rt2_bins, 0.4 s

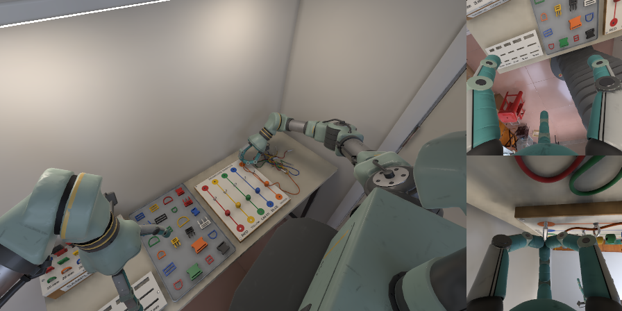R 542 -389 805, 29 71 -64, -70 61 36, 2, tips 0 -9 133, 9 6 133, -6 4 133. L 405 171 1071, 0 0 -100, 0 -100 0, 142, tips 0 82 147, 71 -41 147, -71 -41 147. Base. Camera 159 149 1537, 43 -54 -73, -78 -62 -1

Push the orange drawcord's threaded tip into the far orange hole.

0 131 136 132 137 125 128 255 128 128 128 128 128 128 128 128 128 128 128 128 128 128 128 0 128 128 128 128 128 128 128 128 128 128 128 128
